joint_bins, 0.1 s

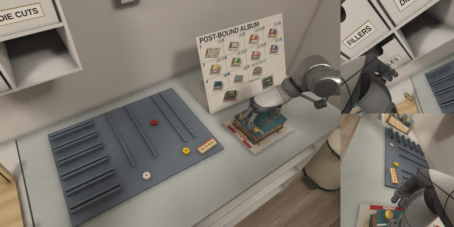R joints -7 71 -15 126 74 -49 -22, 439 -384 870, 0 -1 -100, 60 80 0, 31, tips 15 27 134, 26 74 136, 7 74 135, -11 44 71. L joints 64 64 -48 117 58 -85 63, 673 250 1166, 0 0 -100, -100 0 0, 104, tips 9 10 133, 25 -112 135, 7 -113 135, -11 -113 131. Torso joints 788. Base. Camera 253 168 1473, 51 -44 -74, -65 -76 0

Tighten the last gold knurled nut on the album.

128 128 128 128 128 128 128 76 128 128 128 128 128 128 128 128 128 128 128 128 128 128 128 128 128 128 128 255 128 128 128 128 128 128 128 128 128 128 128 128 128 128 128 128
